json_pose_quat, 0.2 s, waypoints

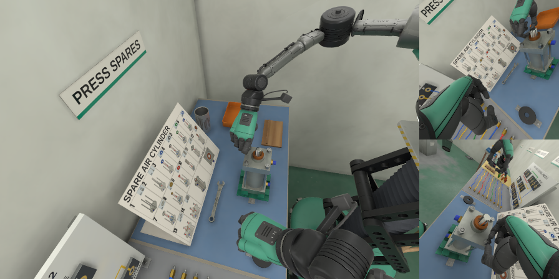R 514 6 182, -2 1 -100, 17 99 1, 6, tips 17 32 107, 18 61 108, 6 44 74, -10 40 67, -22 39 60. L 449 309 235, 1 -1 -100, -91 42 -1, 8, tips 18 -31 107, 18 -63 108, 6 -44 74, -10 -40 66, -22 -39 59. Base. Camera 475 452 729, 25 -63 -74, -96 -26 -10
{"right": {"position": [0.514, 0.006, 0.182], "rotation": [0.012, -0.084, -0.996, -0.006], "gripper": 0.006, "thumb": [0.017, 0.032, 0.107], "index": [0.018, 0.061, 0.108], "middle": [0.006, 0.044, 0.074], "ring": [-0.010, 0.040, 0.067], "little": [-0.022, 0.039, 0.060]}, "left": {"position": [0.449, 0.309, 0.235], "rotation": [0.001, -0.537, 0.844, -0.006], "gripper": 0.008, "thumb": [0.018, -0.031, 0.107], "index": [0.018, -0.063, 0.108], "middle": [0.006, -0.044, 0.074], "ring": [-0.010, -0.040, 0.066], "little": [-0.022, -0.039, 0.059]}, "base": [0.000, 0.000, 0.000]}

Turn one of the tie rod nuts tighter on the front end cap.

{"right": {"position": [0.515, 0.006, 0.182], "rotation": [0.012, -0.083, -0.996, -0.005], "gripper": 0.000, "thumb": [0.018, 0.034, 0.106], "index": [0.019, 0.057, 0.107], "middle": [0.006, 0.043, 0.073], "ring": [-0.010, 0.040, 0.066], "little": [-0.021, 0.039, 0.060]}, "left": {"thumb": [0.019, -0.030, 0.107], "index": [0.018, -0.064, 0.108]}}
